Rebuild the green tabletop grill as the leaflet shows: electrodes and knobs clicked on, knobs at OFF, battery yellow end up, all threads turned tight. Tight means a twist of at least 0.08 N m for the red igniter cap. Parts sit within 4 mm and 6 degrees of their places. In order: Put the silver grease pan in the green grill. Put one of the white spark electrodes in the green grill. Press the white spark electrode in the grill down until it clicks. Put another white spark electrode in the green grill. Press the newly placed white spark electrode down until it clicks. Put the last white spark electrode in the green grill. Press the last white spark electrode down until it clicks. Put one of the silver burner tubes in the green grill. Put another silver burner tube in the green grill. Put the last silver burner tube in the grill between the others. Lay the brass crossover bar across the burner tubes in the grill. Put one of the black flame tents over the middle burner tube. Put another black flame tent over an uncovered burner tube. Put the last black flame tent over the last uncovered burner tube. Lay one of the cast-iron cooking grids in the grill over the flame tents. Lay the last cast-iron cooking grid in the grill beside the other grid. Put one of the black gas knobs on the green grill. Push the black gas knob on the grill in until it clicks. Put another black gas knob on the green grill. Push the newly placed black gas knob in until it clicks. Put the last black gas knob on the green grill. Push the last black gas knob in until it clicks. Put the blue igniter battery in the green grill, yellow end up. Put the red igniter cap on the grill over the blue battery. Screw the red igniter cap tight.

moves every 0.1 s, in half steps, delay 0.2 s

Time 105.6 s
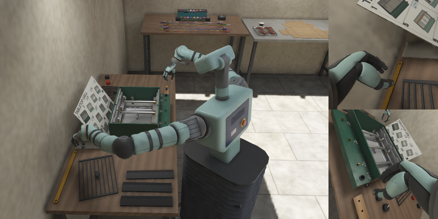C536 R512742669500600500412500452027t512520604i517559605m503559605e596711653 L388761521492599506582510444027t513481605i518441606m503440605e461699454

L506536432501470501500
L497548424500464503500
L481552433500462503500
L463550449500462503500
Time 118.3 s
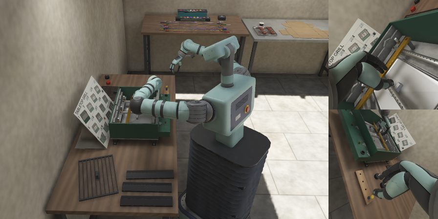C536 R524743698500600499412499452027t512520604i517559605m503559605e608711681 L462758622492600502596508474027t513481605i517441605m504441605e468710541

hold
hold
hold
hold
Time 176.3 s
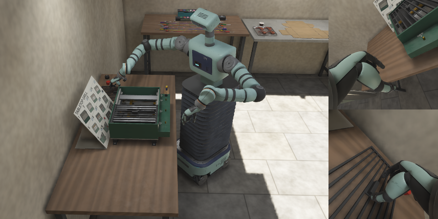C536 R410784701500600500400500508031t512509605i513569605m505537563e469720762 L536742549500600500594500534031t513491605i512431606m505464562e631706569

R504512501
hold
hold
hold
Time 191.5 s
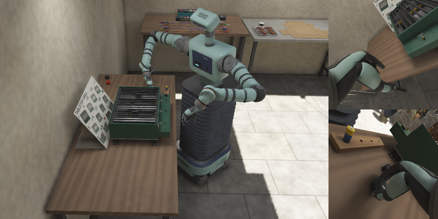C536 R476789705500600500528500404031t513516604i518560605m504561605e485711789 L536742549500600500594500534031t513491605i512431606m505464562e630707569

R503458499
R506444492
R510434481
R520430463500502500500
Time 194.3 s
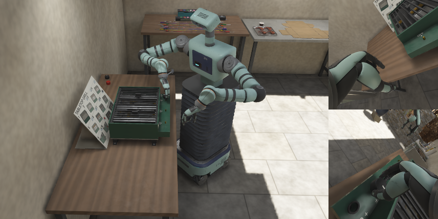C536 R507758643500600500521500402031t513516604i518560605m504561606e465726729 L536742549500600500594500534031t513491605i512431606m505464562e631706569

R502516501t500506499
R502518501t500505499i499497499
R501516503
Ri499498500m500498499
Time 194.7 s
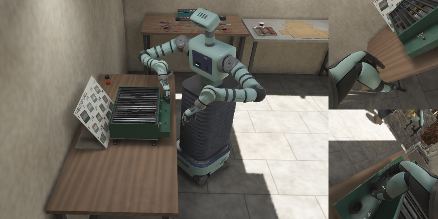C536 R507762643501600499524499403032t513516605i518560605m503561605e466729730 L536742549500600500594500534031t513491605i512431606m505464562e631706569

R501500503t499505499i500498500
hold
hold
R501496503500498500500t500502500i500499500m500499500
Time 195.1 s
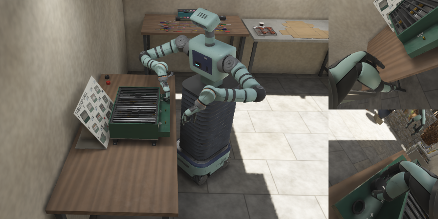C536 R507764643501600499524499403033t513515604i517560605m503561605e467730730 L536742549500600500594500534031t513491605i512431606m505464562e631706569

Rt501500500i499500500m500499500
Rt501499500i500501500m500501500
R501494503t500498500i500502500m500502500
R501484503t500498500i500503500m500503500
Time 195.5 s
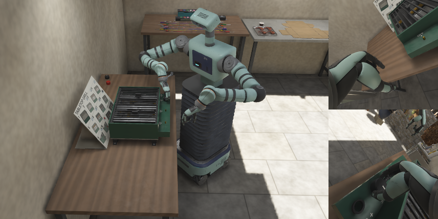C536 R507764643501600499525499403034t513515604i517561605m503562605e467730730 L536742549500600500594500534031t513491605i512431606m505464562e631706569

R501476503t500497500i500503500m500503500
R498478506500496500500t500494500i500508500m500507500
R494482513500488500500t500496500
R488490526500474500500
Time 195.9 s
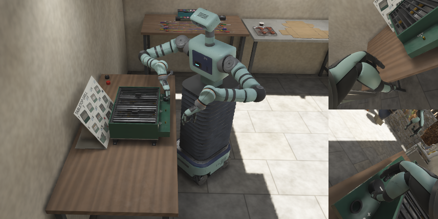C536 R507761643501600499525499403039t513513604i517563605m503564605e466728730 L536742549500600500594500534031t513491605i512431606m505464562e631706569

R482498534502466501500
R485502531502472501500
R491506521500482500500
R496514509500490500500
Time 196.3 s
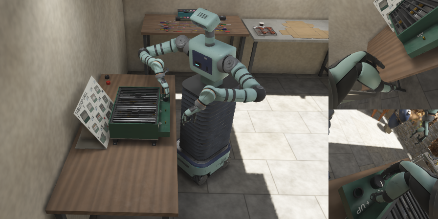C536 R504760648500600500544500410049t513509604i517570605m503570605e465725735 L536742549500600500594500534031t513491605i512431606m505464562e631706569

R501516503
R501522503
R499526502i501500500
R498526503
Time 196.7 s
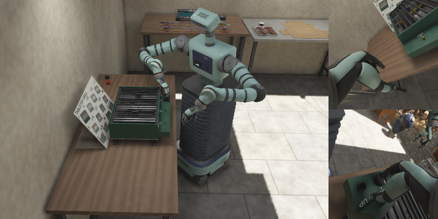C536 R503761650500600499550499413049t513509604i517570605m503570605e465726738 L536742549499600500594501534031t513491605i512431606m505464562e631706569

R498524503
R498514503m501501502
R501502503
R501492503i501500501
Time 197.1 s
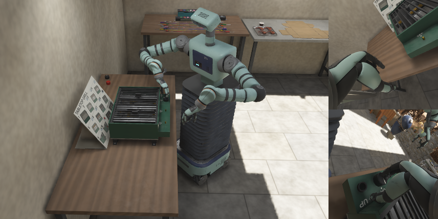C536 R503762650502600497549497413049t513509604i517570605m503570604e466727739 L536742549499600500594501534031t513491605i512431606m505464562e630707569

R501486503
R502486504
Ri499500500
Rm500499499
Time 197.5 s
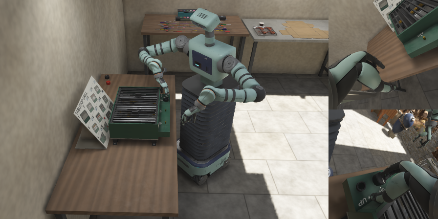C536 R503760650501600500549499413049t513509604i518570606m504571606e465725738 L536742549500600500594500534031t513491605i512431606m505464562e630707569

hold
hold
hold
R502478501
R501458503e496482492
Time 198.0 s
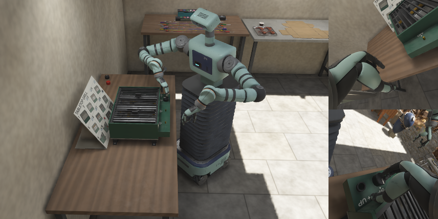C536 R503760650500600500549500413049t513509604i517570606m504570605e465724737 L536742549500600500594500534031t513491605i512431606m505464562e631706569

R498446506
R494444513500502500500
R479456536500506500500
R464474562501510498500
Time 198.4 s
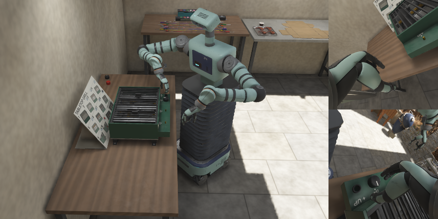C536 R503751651500600500549500413049t513509604i517570606m504570605e464720737 L536742549500600500594500534031t513491605i512431606m505464562e631706569

R455488578501512498500
R452498583500512500500
R452514583500512500500
R454532577502510501500
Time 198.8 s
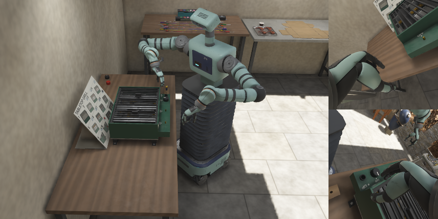C536 R495746664500600500542500409049t513509604i517570606m504570605e464713751 L536742549499600500594500534031t513491605i512431606m505464562e631706569

R459554566502508501500
R467572553502508501500
R477582542502506501500
R482588534500504500500
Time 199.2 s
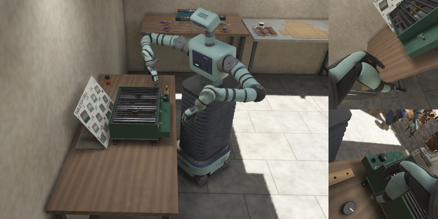C536 R485756680500600500535500406049t513509604i517570606m504570605e472708772 L536742549499600500594501534031t513491605i512431606m505464562e631706569

R485586526500504500500
R490580522502504501500
R493560517
R497540512
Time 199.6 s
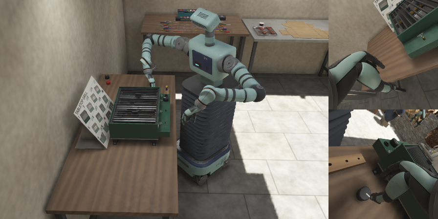C536 R481775686501600500532500405049t513509604i517570606m504570605e477714778 L536742549500600500594500534031t513491605i512431606m505464562e631706569

R498518506
hold
R502498501
hold
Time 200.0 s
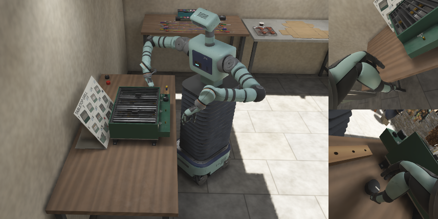C536 R480783688500600501531500405049t513509604i517570606m504570605e478719779 L536742549500600500594500534031t513491605i512431606m505464562e631706569

R503498499
R504510501
R504522501499502502500
R504526501
R503524502
R503514502498500499500
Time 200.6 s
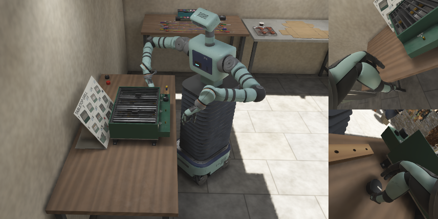C536 R480786688500600500531500405049t513509604i517570606m504570605e479721779 L536742549500600500594500534031t513491605i512431606m505464562e631706569

hold
hold
hold
Rt500505500i500496500m499495500
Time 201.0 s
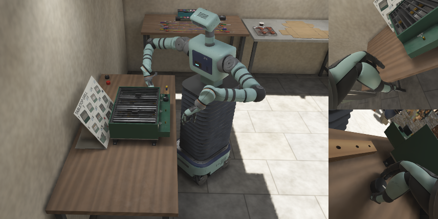C536 R480789688500600500531500405049t513509604i517570606m504570605e479724779 L536742549500600500594500534031t513491605i512431606m505464562e631706569

hold
Rt500505500i500496500m500495500
Rt500505500i500495500m500495500
Ri500495500m500495500
Rt500504500i500494500m500495500
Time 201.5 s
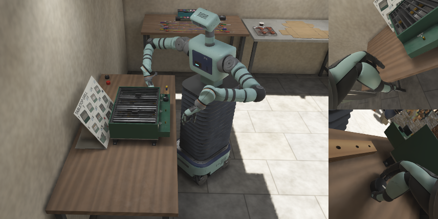C536 R480789688500600500531500405040t513513604i517566606m503565605e479724779 L536742549500600500594500534031t513491605i512431606m505464562e631706569

Rt500499500i500494500m500501500
Ri500494500m500501500
Rt500504499i500498499m500498499
Rt501512498i500495498m500495499
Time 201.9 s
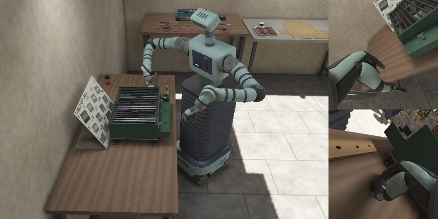C536 R480789688500600500531500405035t513514605i517561606m503562605e479724779 L536742549500600500594500534031t513491605i512431606m505464562e631706569

Rt501515498i500495498
Rt501511499
R502486501t501511498i500493499
R503466499
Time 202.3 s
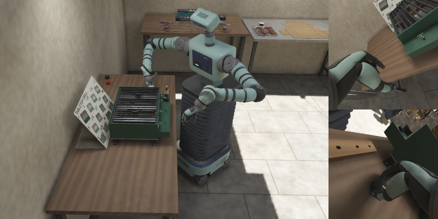C536 R480789688500600500531500405032t513516604i518560605m503561605e479724779 L536742549500600500594500534031t513491605i512431606m505464562e631706569

R503442495
R506422487500502500500t500510498m501496499
R508408481t500511498m501495499
R510400478500502500500
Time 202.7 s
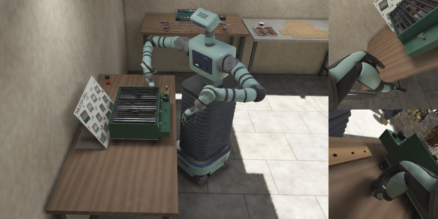C536 R481780687500600500530500405031t513517604i518560605m503561605e478719779 L536742549500600500594500534031t513491605i512431606m505464562e631706569

R512398472500504500500t501513498i499492498
R514400464500504500500t501515497i499491498m500494498
R519410450498506499500i499490498
R522424433498508499500
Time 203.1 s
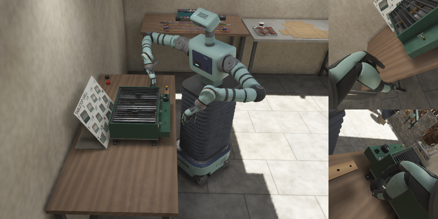C536 R483759681499600500528500404031t513517604i518560605m504561605e475709776 L536742549500600500594500534031t513491605i512431606m505464562e631706569

R530444419500510500500
R533464407500510500500
R533480402498512499500
R536490402498512499500e478528380
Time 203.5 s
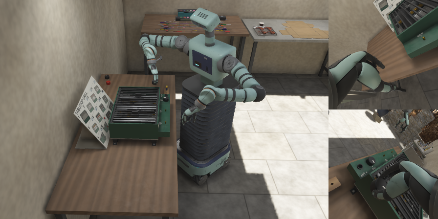C536 R487746668499600500523500403031t513517604i518559605m503561605e467708762 L536742549500600500594500534031t513491605i512431606m505464562e630706569

R536496402497512501500
R536500402497512501500
R536502402498512499500
R533504402497512501500
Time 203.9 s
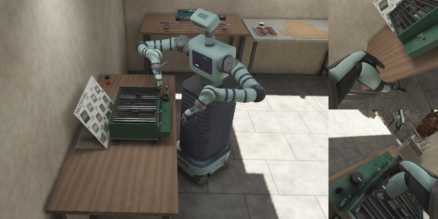C536 R495743643500600500513500401031t513517604i518559605m503561605e462713735 L536742549500600500594500534031t513491605i512431606m505464562e631707569

R531510406497512501500
R530518414497512501500
R525530430497510501500
R517546449498506499500
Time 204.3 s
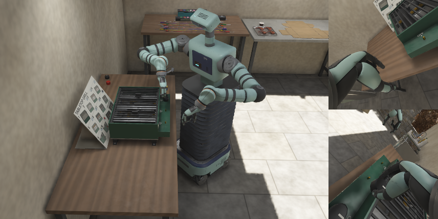C536 R503745622500600501504501400031t513517604i518559605m503561605e465714711 L536742549500600500594500534031t513491605i512431606m505464562e631706569

R510554471498504499500
R503550492
R499534502t501513497i500492498
R499514504t501510498i500494499m500496499
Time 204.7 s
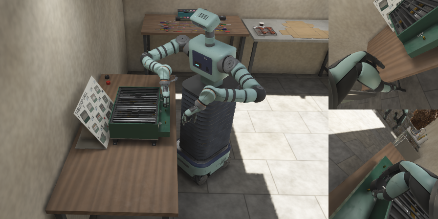C536 R506755611500600500500500400031t513517604i518559605m503561605e471719700 L536742549500600500594500534031t513491605i512431606m505464562e631706569

hold
R501498503
hold
hold
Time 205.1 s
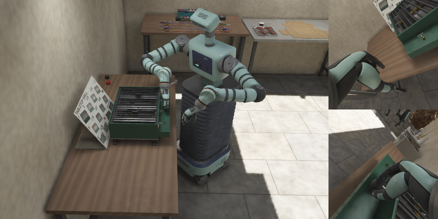C536 R506758611500600500500500400031t513516604i518560606m503561605e472722700 L536742549500600500594500534031t513491605i512431606m505464562e631706569

hold
R499498504
hold
R499496504
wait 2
R503504502499498502500t500509499i499494499
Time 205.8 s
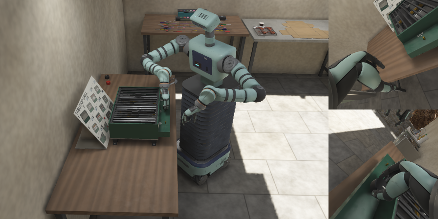C536 R506759612500600500500500400031t513516604i518560606m503561605e472723701 L536742549500600500594500534031t513491605i512431606m505464562e631706569

R503510502498494503500t500507499i499496499m500497499
R503514502t500506499i499497499
R501514503t500505499m500498499
R501514503t500504499i500498499
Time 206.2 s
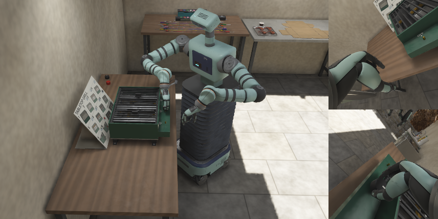C536 R506760612499600499502499400032t513516604i517560605m503561605e472724701 L536742549500600500594500534031t513491605i512431606m505464562e631706569

R501514503i500498500
Rm501499500
R499500504t499504500
hold
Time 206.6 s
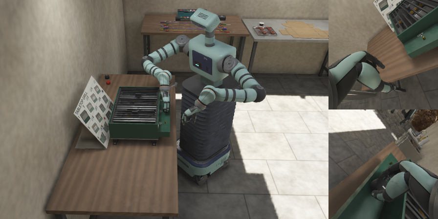C536 R506764611499600499503499400033t513515604i517560605m503561605e472726701 L536742549500600500594500534031t513491605i512431606m505464562e631706569

R501498503
Rt500503500i500499500
Rt500501500m500499500
Rt501500500i500501500m500501500
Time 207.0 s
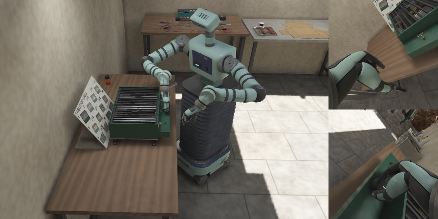C536 R506764612498600499503499400033t512515604i517560606m504561605e472726701 L536742549500600500594500534031t513491605i512431606m505464562e631706569

R501496503t500499500i500502500m500502500
R501494503t500498500i500503500m500503500
R501486503t500497500i500503500m500503500
R501476503500502500500t500494500i500507500m500506500
R502476508500512500500t500495500i500507500m500506500
R507482514499526497500t500497500e501498498
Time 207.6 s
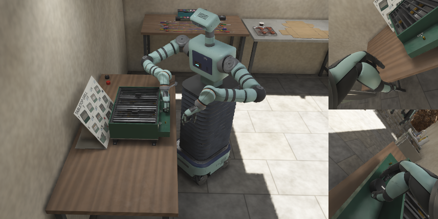C536 R506762612498600499502499400039t513512605i517564606m504565605e472726701 L536742549500600500594500534031t513491605i512431606m505464562e631706569

R512490525501550498500e506500492
R517496533501568498500
R515502529500558500500
R510506518500536500500
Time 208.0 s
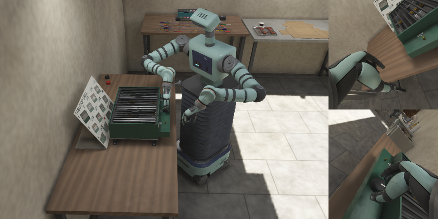C536 R508760615500600500475500403049t513509605i517570606m504570605e472724700 L536742549500600500594500534031t513491605i512431606m505464562e631706569

R503512509500518500500
R501516506
R501522506503500499500
R499526504i500499500m499500501
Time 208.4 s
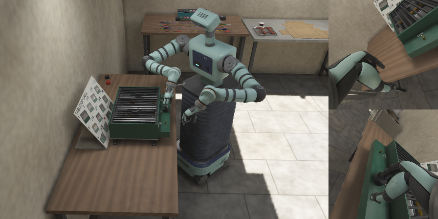C536 R510761618499600499452499412049t513509605i518570606m504570605e474724698 L536742549499600500594501534031t513491605i512431606m505464562e631706569

R498526503m499499501
R498524503
R498514503
R498504503
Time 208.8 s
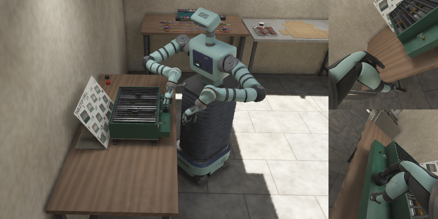C536 R510761618498600497452497412050t513509605i518571605m504571604e474725698 L537742549499600500594501534031t513491605i512431606m505464562e630707569

R498494503i500498500m499499502
R499486504
R501486506
Ri500501500m500500499
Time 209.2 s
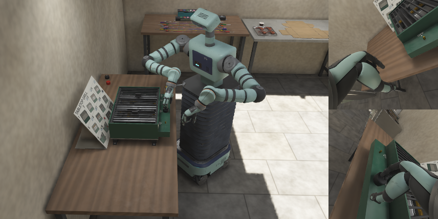C536 R510761618500600499452499412049t513508605i518570605m503570606e474724697 L536742548500600500594500534031t513491605i512431606m505464562e630707569

Rm501500499
hold
R499494502
R501478503
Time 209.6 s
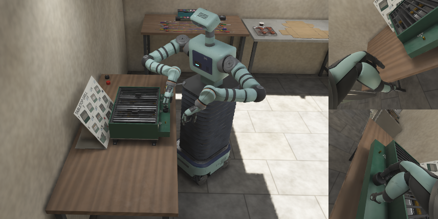C536 R510760618500600500452500412049t513508605i518570605m503570605e474723697 L536742549499600500594501534031t513491605i512431606m505464562e631706569

R498458506
R486454517500504500500
R472458535500508500500
R453468557500510500500
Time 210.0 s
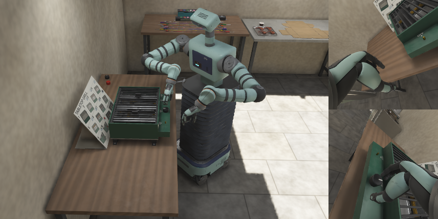C536 R510755619500600500452500412049t513508605i518570605m504570605e473720697 L536742549500600500594500534031t513491605i512431606m505464562e631706569

R437478573500514500500
R431486579500516500500
R429492582500518500500
R429496582500518500500
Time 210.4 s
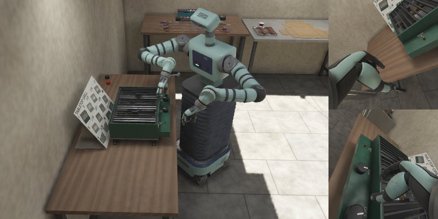C536 R498748632500600500444500417049t513508605i518570605m504570605e467714708 L536742549499600500594500534031t513491605i512431606m505464562e631706569

R429498582503516499500
R432498582503516499500
R430498581502518501500e503492598
R429500582502518501500
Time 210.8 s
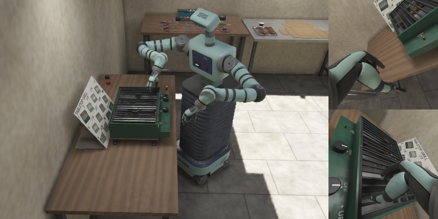C536 R482748649500600500434500425049t513508605i518570605m504570605e462711730 L536742549499600500594501534031t513491605i512431606m505464562e631706569

R429500582500516500500
R430504581500516500500
R431508579502518501500
R434514578502518501500
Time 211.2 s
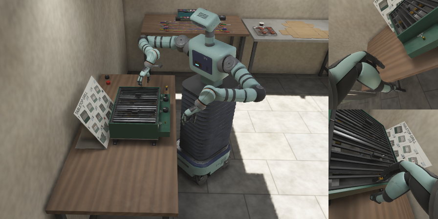C536 R469748664501600500426500433049t513508605i518570605m504570605e464708753 L536742549499600500594500534031t513491605i512431606m505464562e631706569

R434520578500516500500
R432524577500516500500
R432526577502516501500
R434528578502516501500
